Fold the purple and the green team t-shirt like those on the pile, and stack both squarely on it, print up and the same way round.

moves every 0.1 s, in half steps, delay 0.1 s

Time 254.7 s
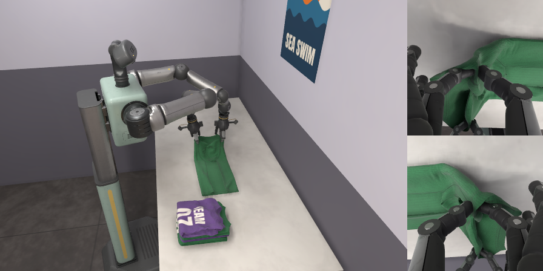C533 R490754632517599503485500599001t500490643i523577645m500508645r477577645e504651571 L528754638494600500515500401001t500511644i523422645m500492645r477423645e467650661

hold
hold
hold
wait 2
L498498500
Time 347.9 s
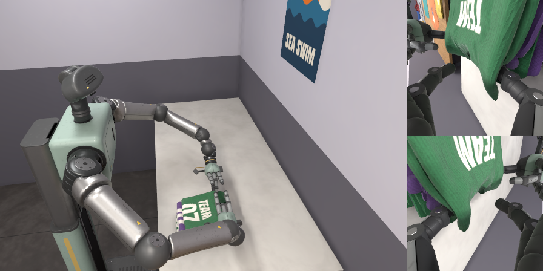C533 R520747474487551585492414550056t500463645i523602630m500536647r477603629e463677381 L514748511513550414493587550056t500538645i523398629m500464647r477397629e439689608

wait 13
R500496502 L500498502
R502496502 L502498502
R504498501 L504498501
R504500501 L506498501
R509500503 L509498503
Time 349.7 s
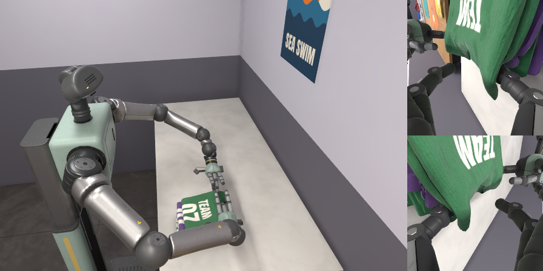C533 R520747474487551585492414550056t500463645i523602630m500536647r477603629e464677381 L514748511513550414493587550056t500538645i523398629m500464647r477397629e439689608

R510498502 L510498502
R512498502 L512498502
R513500504 L515500504
R513500504 L515500504
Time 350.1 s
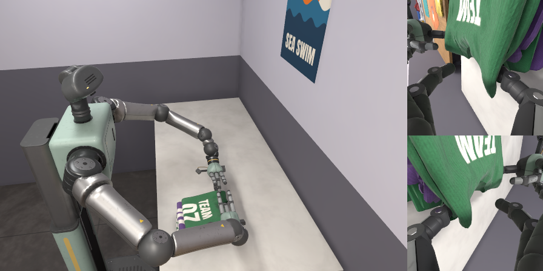C533 R523747474487551585492414550056t500463645i523602630m500536647r477603629e465677383 L517748512513550414493587550056t500538645i523398629m500464647r477397629e441688606

R514500502 L515500506
R516502500 L513500506
R514502500 L511502506
R514504498500500500500 L511502508
